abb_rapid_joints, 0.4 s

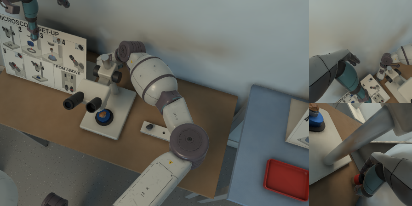R joints 121 20 -97 78 -61 49 96, 808 146 46, 32 19 -93, -52 85 -1, 28, tips 21 24 153, 22 91 155, 9 54 92. L joints 151 53 -75 113 -94 98 -121, 667 193 497, 0 0 -100, -100 0 0, 119, tips 21 14 152, 30 -130 154, 6 -130 154. Torso joints 287. Base. Camera 346 -333 1107, 35 18 -92, 48 -88 1
T_ROB_R: MoveAbsJ [121.3,19.6,-97.0,78.0,-61.1,49.4,95.7], vmax, fine, tool0;
T_ROB_R: g_MoveTo 27.8;
T_ROB_R: Set_thumb [21.3,24.3,153.0];
T_ROB_R: Set_index [21.8,91.1,154.7];
T_ROB_R: Set_middle [8.9,54.0,92.5];
T_ROB_L: MoveAbsJ [151.0,52.6,-74.8,112.8,-94.4,98.1,-121.0], vmax, fine, tool0;
T_ROB_L: g_MoveTo 119.0;
T_ROB_L: Set_thumb [21.5,13.6,151.9];
T_ROB_L: Set_index [29.9,-129.6,153.6];
T_ROB_L: Set_middle [5.8,-130.1,154.5];
Set_torso [287.0];
Set_base [0.0,0.0,0.0];

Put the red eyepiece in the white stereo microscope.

T_ROB_R: MoveAbsJ [121.1,19.6,-97.0,78.0,-61.2,49.3,95.6], vmax, fine, tool0;
T_ROB_R: g_MoveTo 24.2;
T_ROB_R: Set_thumb [21.4,27.8,152.9];
T_ROB_R: Set_index [22.0,87.2,154.5];
T_ROB_R: Set_middle [7.9,54.0,92.3];
Set_base [0.0,0.1,0.0];
